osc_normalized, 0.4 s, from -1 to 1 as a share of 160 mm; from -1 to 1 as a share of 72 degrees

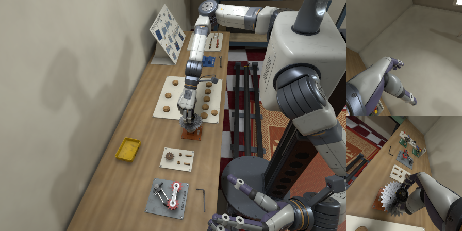R 420 42 124, 1 1 -100, 17 99 2, 51, tips 15 13 125, 24 80 126, 6 79 125, -10 41 65, -22 39 57. L 257 538 448, 95 -30 14, -24 -91 -34, 96, tips 15 12 123, 21 -106 124, 4 -106 125, -13 -107 122, -28 -104 102. Base. Camera 287 715 890, 21 -64 -74, -97 -21 -9

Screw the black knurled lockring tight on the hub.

[0.010, 0.004, 0.005, 0.005, 0.001, 0.366, -0.06, 0.000, 0.000, 0.000, 0.000, 0.000, 0.000, 0.000, 0.000, 0.000, 0.000, -0.004, 0.006, 0.006, -0.001, 0.007, 0.000, 0.000, 0.000, 0.000, 0.000, 0.000, -1.00, 0.000, 0.000, 0.000, 0.000, 0.000, 0.000, 0.000, 0.000, 0.000, 0.000, 0.000, 0.000, 0.000, 0.000, 0.000, 0.000, 0.000, 0.000]
